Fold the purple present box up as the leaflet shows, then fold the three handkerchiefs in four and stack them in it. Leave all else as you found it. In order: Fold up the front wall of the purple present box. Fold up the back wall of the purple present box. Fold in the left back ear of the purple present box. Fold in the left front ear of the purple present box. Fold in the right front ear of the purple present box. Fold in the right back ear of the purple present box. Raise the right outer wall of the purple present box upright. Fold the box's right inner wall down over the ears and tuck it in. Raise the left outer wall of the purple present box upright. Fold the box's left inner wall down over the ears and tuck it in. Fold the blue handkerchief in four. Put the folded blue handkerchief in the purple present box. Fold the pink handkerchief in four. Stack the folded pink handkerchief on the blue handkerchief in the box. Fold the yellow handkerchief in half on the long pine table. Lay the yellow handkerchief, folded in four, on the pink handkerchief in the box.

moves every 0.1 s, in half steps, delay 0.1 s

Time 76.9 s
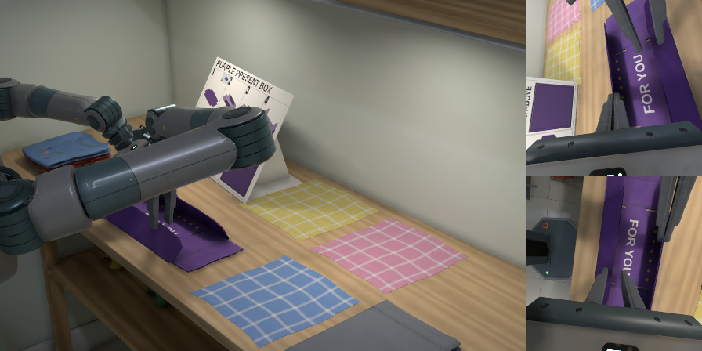C524 R434731696487598512579503562030e486647617 L438731729558580486429542444002e325678780

R509520507
R509522507
R508524505
R508524505 L498498498500502500500
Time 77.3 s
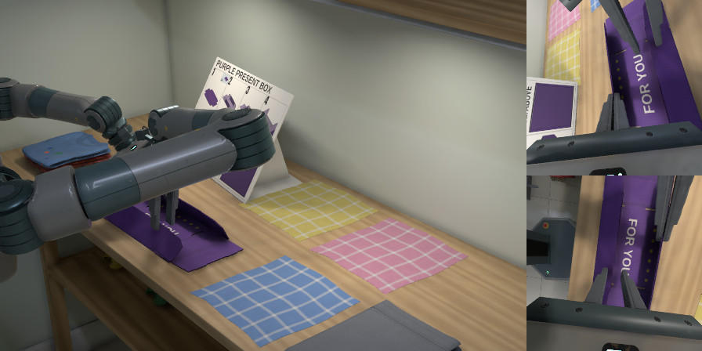C524 R435732696487598511579504562031e486648618 L438731729558580486429542444002e325679780

hold
hold
hold
hold
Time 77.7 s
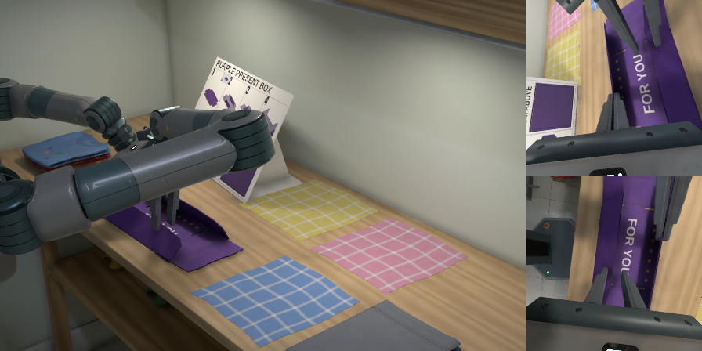C524 R435732697486598511579505562031e487649618 L438731729559580486429543444002e324679780

hold
hold
hold
hold
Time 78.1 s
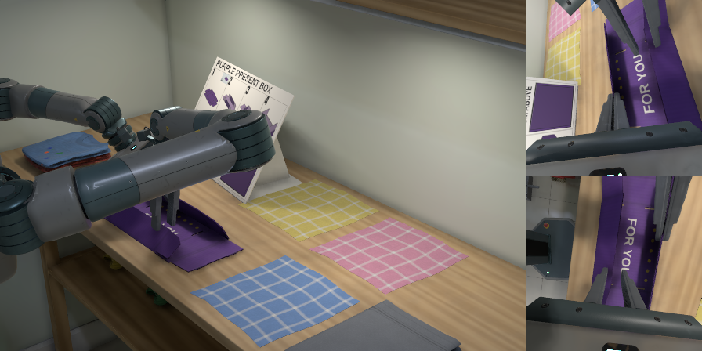C524 R435733697486598511579505562031e487649618 L438731729559580486429543444002e324679780

hold
R500506500
R498496496
R491488491
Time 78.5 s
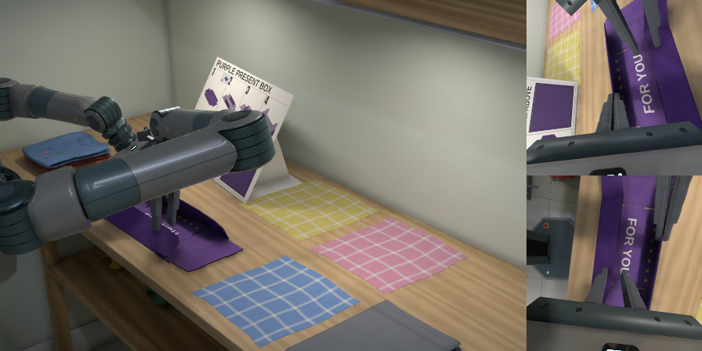C524 R435733697486598511579504562030e487649618 L438731729558580486429542444002e324679780

R487480487
R479476481
R474476478e496478496
R472480476
